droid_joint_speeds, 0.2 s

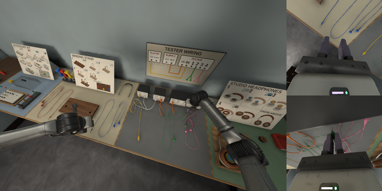R joints 43 38 -43 73 53 -91 35, 582 -360 58, -1 0 -100, -27 -96 0, 8. L joints 90 69 -111 130 -123 70 -96, 423 322 179, 30 7 -95, 26 -97 1, 30. Torso joints 396. Base. Head 0 54. Camera 233 0 735, 58 0 -81, 0 -100 0

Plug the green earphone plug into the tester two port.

[0.06, -0.08, -0.02, -0.22, -0.03, 0.07, -0.11, 1.00, 0.00, 0.00, 0.00, 0.00, 0.00, 0.00, 0.01, 0.68, 0.000, 0.000, 0.000, 0.00, 0.00, 0.00]
